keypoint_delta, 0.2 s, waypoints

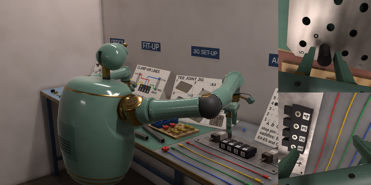R 398 535 1425, 0 100 -1, -44 -1 -90, 110. L -110 628 2207, 0 100 0, -81 0 -59, 38. Base. Camera 707, -1 25 97, 100 4 0

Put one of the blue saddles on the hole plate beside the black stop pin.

R500500500 L512468480500501500500501500 B500500500
